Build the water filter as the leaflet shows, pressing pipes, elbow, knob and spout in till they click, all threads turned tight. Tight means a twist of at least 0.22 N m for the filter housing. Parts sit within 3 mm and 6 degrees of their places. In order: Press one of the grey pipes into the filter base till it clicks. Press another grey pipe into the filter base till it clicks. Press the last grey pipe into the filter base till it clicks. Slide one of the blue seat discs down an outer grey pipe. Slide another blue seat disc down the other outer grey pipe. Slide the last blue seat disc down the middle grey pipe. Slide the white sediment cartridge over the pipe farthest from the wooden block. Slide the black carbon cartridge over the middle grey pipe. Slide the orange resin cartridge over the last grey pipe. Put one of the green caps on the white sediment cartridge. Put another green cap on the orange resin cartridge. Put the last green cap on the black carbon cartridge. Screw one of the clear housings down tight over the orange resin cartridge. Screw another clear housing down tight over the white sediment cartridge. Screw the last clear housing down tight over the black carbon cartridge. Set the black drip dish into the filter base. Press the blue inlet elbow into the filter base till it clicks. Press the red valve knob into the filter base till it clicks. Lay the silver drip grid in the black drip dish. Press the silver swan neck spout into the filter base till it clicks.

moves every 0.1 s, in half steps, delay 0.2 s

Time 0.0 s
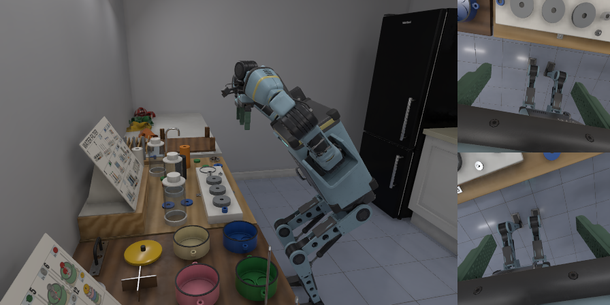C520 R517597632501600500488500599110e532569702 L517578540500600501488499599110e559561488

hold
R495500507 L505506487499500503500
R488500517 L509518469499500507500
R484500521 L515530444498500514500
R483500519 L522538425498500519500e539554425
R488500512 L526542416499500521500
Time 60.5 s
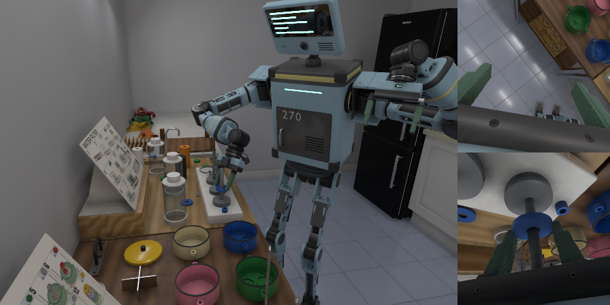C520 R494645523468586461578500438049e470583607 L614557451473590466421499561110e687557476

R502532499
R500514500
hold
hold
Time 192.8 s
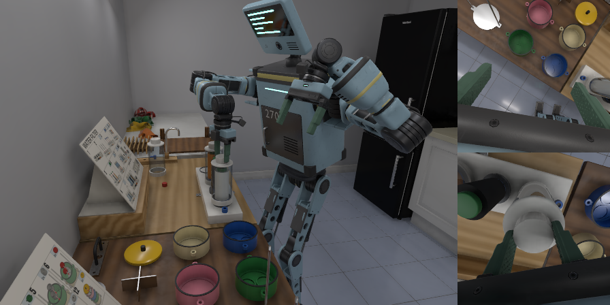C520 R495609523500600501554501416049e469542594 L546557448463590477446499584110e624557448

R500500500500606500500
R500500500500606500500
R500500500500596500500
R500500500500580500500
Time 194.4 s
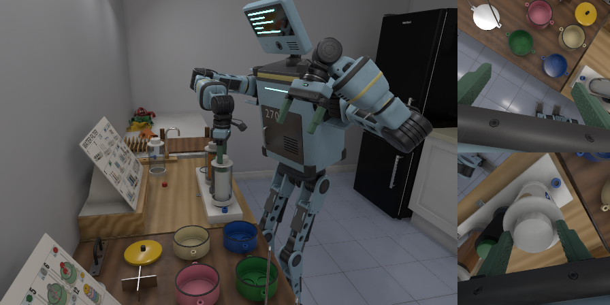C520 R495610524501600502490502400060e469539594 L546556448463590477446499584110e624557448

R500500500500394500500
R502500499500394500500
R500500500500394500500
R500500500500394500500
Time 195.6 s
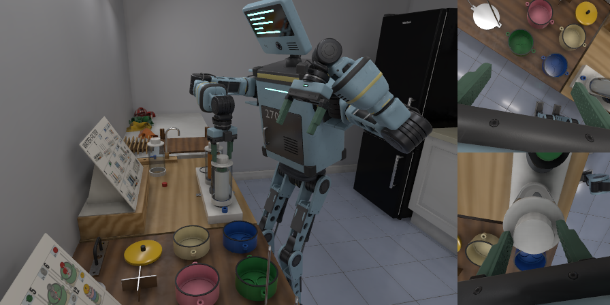C520 R495610524500600500576500565060e468545595 L546557448463590477446499584110e624557448

R501502502500394500500
R500502500500394500500
R500500500500394500500
R500498500500394500500
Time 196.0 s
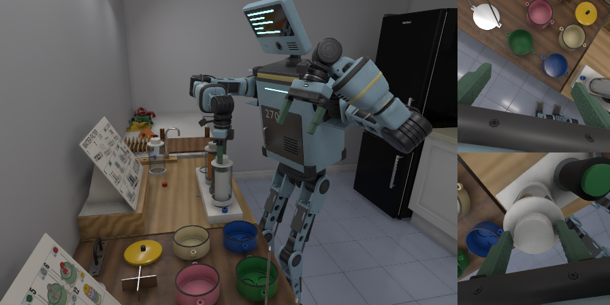C520 R495610524501600499508501600060e467547595 L546557448463590477446499584110e624557448

R500500500500394500500
R500500500502394499500
R501500502502396499500
R502500499500404500500
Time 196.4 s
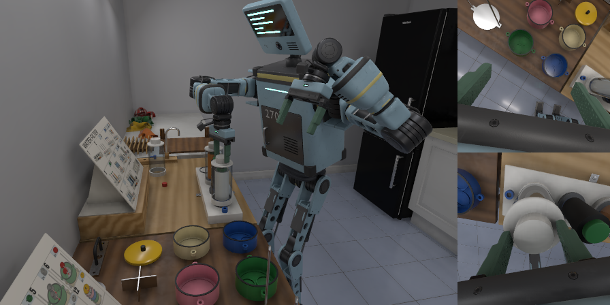C520 R495610523502600500428502569060e467548595 L546557448463590477446499584110e624557448

R500500500500426500482
R500500500500486500500e500494500
R500500500500548500500
R500502500500586500500
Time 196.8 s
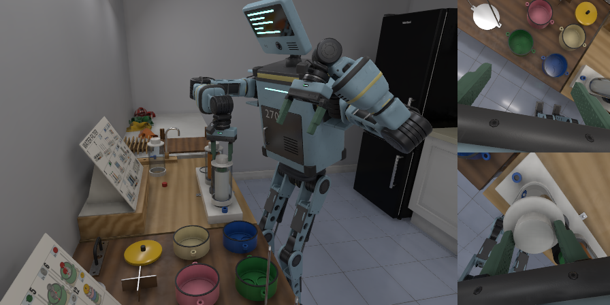C520 R495610524502600501403502526050e467549595 L546557448463590477446499584110e624557448

R500502500500602500500
R500502500500608500500
R500502500500606500500
R499502498500606500500e502490499
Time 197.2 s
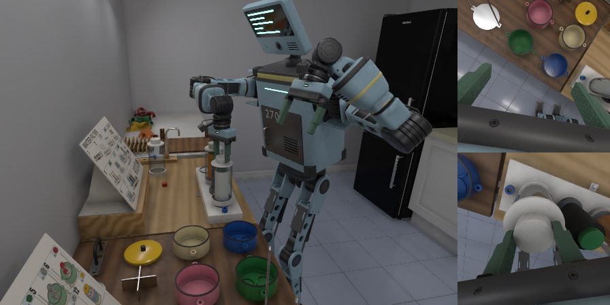C520 R495610524502600500438502579049e467548595 L546557448463590477446499584110e623557448

R499502498500606500500
R499502498500608500500
R499502498500606500500
R499502498500608500500
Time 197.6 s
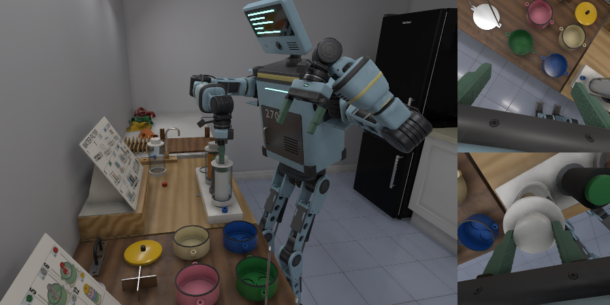C520 R495610524502600499523501597049e467546595 L546557448463590477446499584110e624557448

R499502498500606500500
R499502498500606500500
R499502498500608500500e503488496
R497502499500606500500
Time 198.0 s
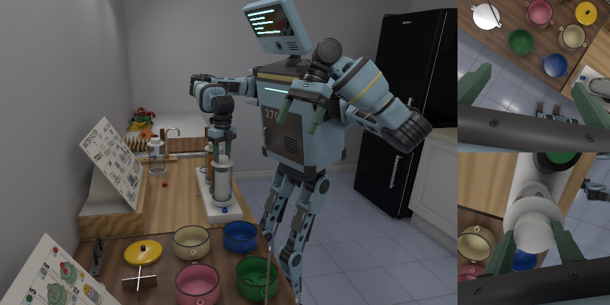C520 R495610524500600499586500551049e468546595 L546557448463590477446499584110e624557448

R497502499500606500500
R497502499502606499500
R497502499502608499500
R497502499500606500500
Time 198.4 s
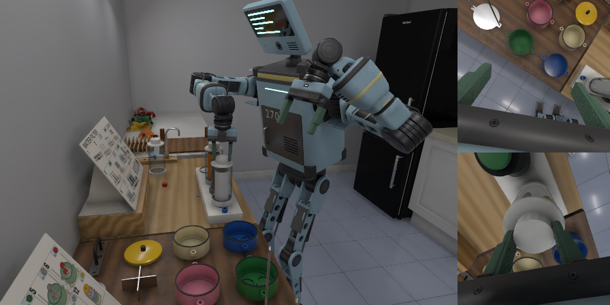C520 R495610524500600500597500475049e468544594 L547557448463590477446499584110e624557448

R497502499500606500500
R497502499500606500500e503488496
R498502501500606500500
R498502501500608500500
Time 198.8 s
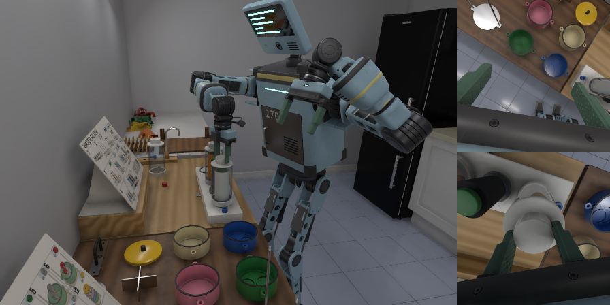C520 R495610524500600501550501414049e469542594 L547557448463590477446499584110e624557448

R498502501500606500500
R498502501500606500500
R498502501500606500500
R498502501500596500500
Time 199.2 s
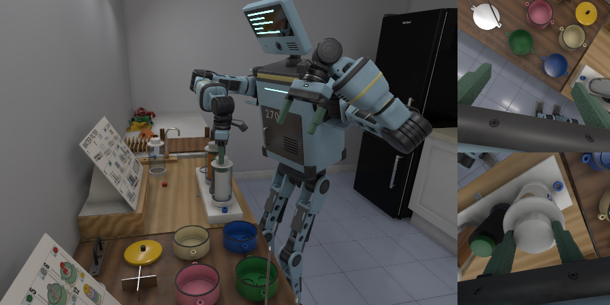C520 R495610524501600502483502402049e469541594 L546557448463590477446499584110e623557448

R498502501500580500500e502488499
R498502501500548500500
hold
R498502501500502500500
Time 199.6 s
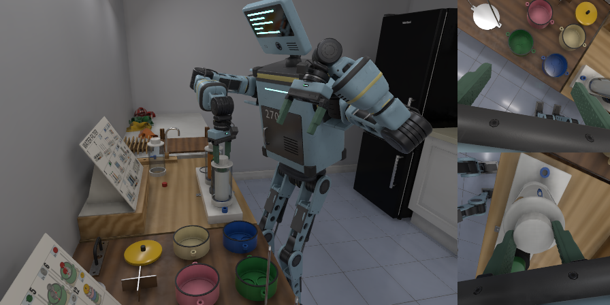C520 R495610524502600502425502434049e469539593 L547557448463590477446499584110e623557448

hold
R498502501500494500511
R498502501500466500500
R498502501500434500500
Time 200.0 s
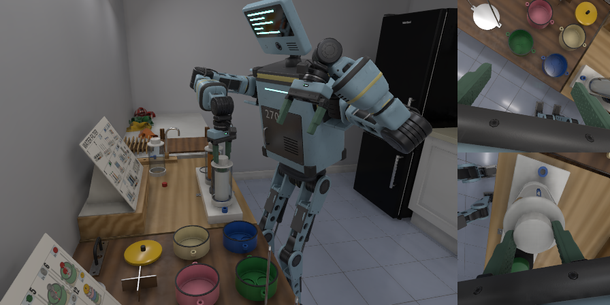C520 R495610524502600502426502433052e469539593 L546557448463590477446499584110e623557448

R500500500500410500500
R502500499500400500500
R502500499500396500500
R500500500500392500500
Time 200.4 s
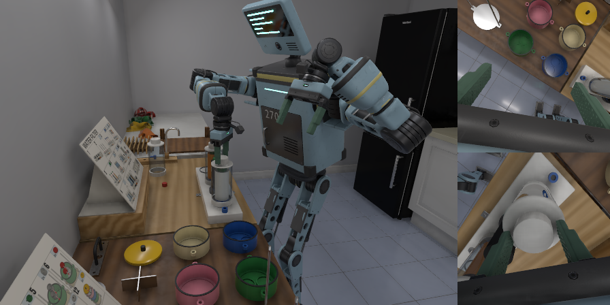C520 R495611524501600502477502403060e469541593 L546556448463590477446499584110e623557448

R499500498500392500500
R499500498500392500500
R500500500500392500500
R500500500500394500500
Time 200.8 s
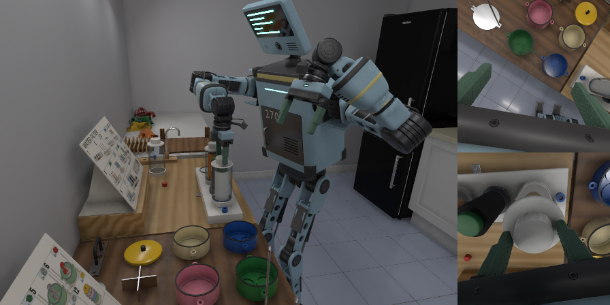C520 R495611523500600501555501416060e468543594 L546556448463590477446499584110e623557448

R500500500500392500500
R500500500500392500500e499502503
R500500500500392500500
R500500500500394500500
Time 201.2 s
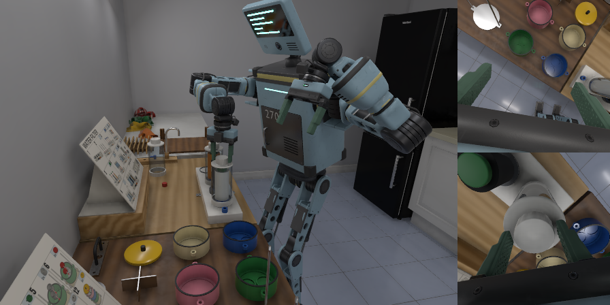C520 R495611524499600500596501471060e468544594 L546557448463590477446499584110e623557448

R502502499502394499500
R500500500500394500500
R500500500500392500500
R500500500500392500500
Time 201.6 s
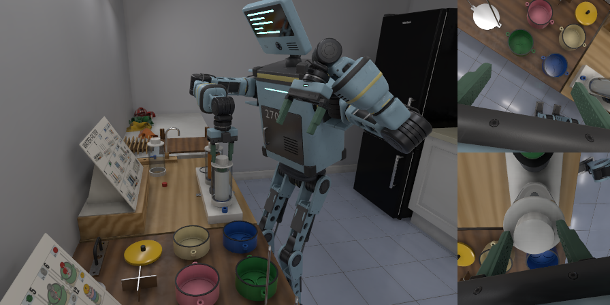C520 R495611523500600500587500549060e468545595 L546557448463590477446499584110e623557448

R500500500500392500500
R500500500500392500500
R500500500500394500500
R500500500500394500500e502500499
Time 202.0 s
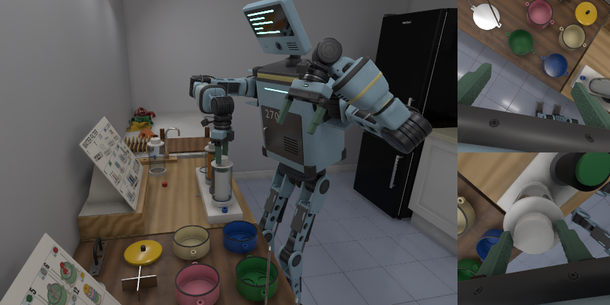C520 R495611523501600499515501599060e467548595 L546557448463590477446499584110e623557448

R500500500500394500500
R502500499500392500500
R500502500502392499500
R500500500500394500500
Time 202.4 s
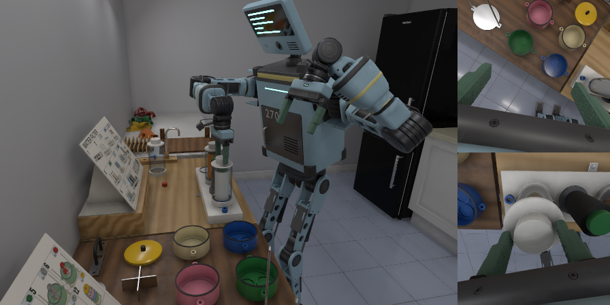C520 R495611523502600499440502580060e467548595 L546557448463590477446499584110e624557448

R500500500500404500500
R501500502500426500482
R500500500500486500500
R500500500500548500500
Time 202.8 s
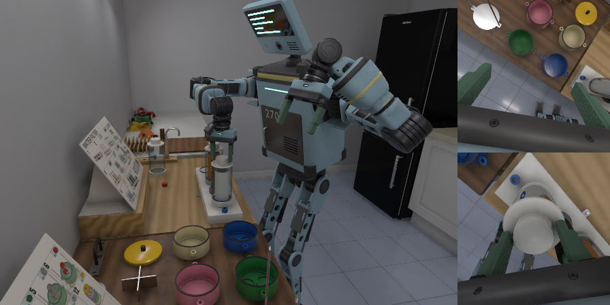C520 R495611524503600501403502523052e467549595 L546557448463590477446499584110e624557448

R499500498500586500500
R499500498500602500500e500490500
R499500498500606500500
R499500498500608500500
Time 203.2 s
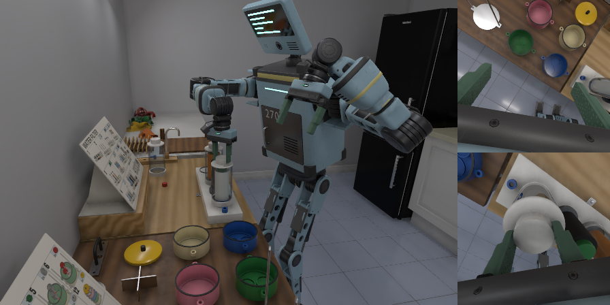C520 R495611524502600500428502569049e467549595 L546557448463590477446500584110e624557448

R499500498500606500500
R499500498500606500500
R499500498500608500500
R497500499500608500500e501490497
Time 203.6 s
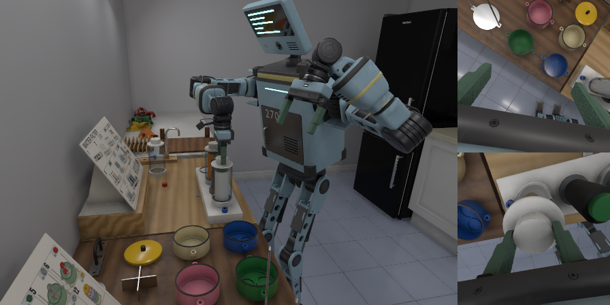C520 R495611524502600499499501600049e467548595 L546556448463590477446499584110e624557448

R497500499500606500500
R497500499500608500500
R497502499500608500500
R497502499500608500500
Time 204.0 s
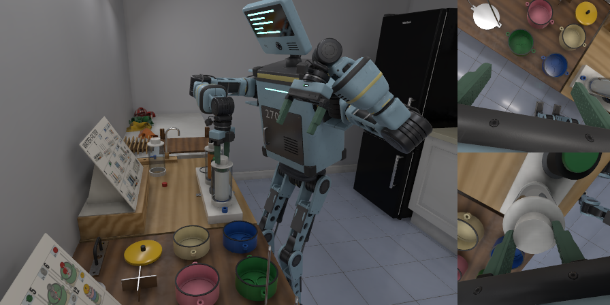C520 R495611523500600499571500570049e467546595 L547557448463590477446499584110e623557448

R497502499500608500500e503490496
R497502499500606500500
R498502501500608500500
R498502501500608500500
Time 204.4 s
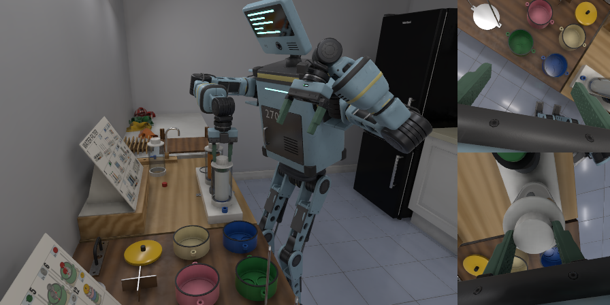C520 R495611523500600500600500497049e468545594 L547557448463590477446499584110e623557448

R498502501500608500500
R498502501500608500500
R498502501500608500500e504490498
R498502501500608500500
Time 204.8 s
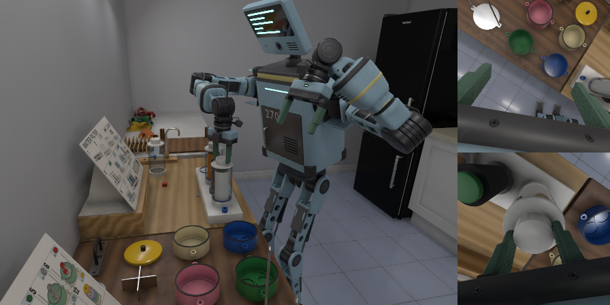C520 R495611524500600501567501426049e468544594 L547557448463590477446499584110e623557448

R500502500500608500500
R500502500500608500500
R500502500500608500500
R500502500500606500500
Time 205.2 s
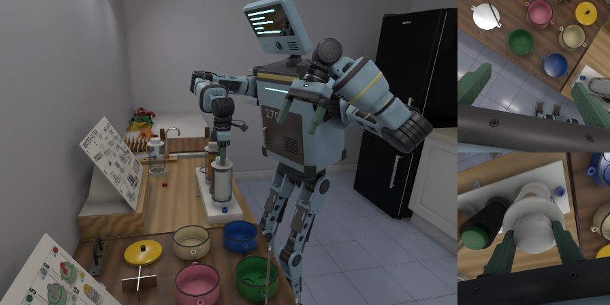C520 R495611524500600502503502400049e469542594 L546557448463590477446499584110e624557448

R500502500500596500500e502488499
R500502500500580500500
R500502500500548500500
hold
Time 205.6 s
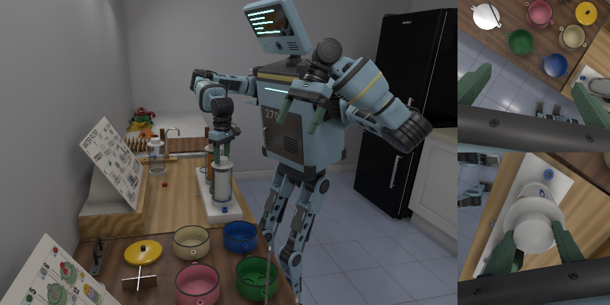C520 R495612524502600502430503429049e469540593 L546557448463590477446499584110e624557448

hold
hold
R500500500500466500511
R500500500500430500500
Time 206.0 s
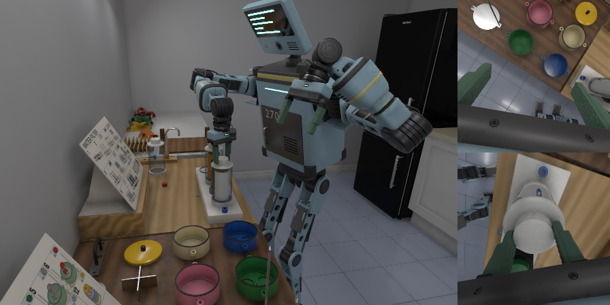C520 R495612524502600502425503434049e469540593 L546557448463590477446499584110e624557448

R500502500500406500500
R498500501500396500500
R498500501500394500500
R499500498500392500500
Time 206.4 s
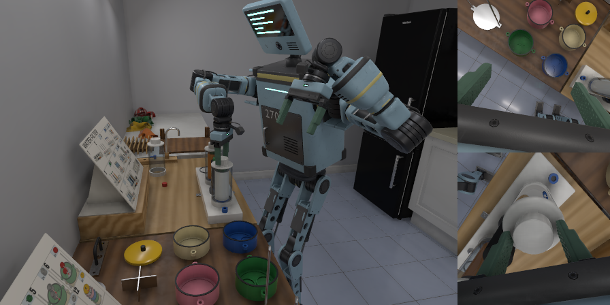C520 R495612524501600502479502402060e469542594 L546557448463590477446499584110e624557448

R501500497500392500500
R500500500500392500500
R500500500500390500500
R500500500500390500500
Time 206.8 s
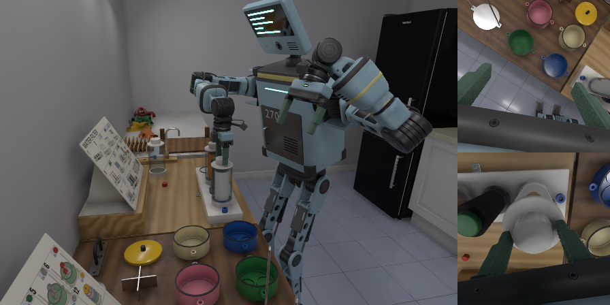C520 R495612523500600502556501417060e469544594 L546557448463590477446499584110e624557448

R500500500500392500500
R500500500500392500500e497500504
R500500500500390500500
R500500500500390500500
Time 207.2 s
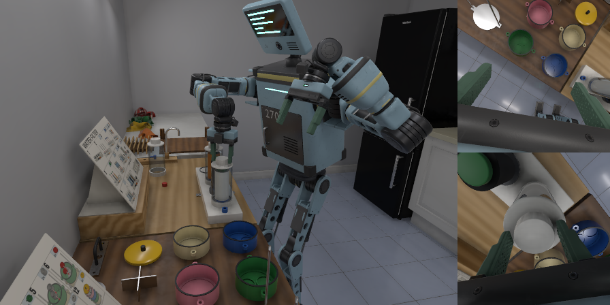C520 R495612524499600500599501484060e468545594 L546557448463590477446499584110e624557448

R500500500500390500500
R500500500500392500500
R502500499500392500500
R502502499502390499500
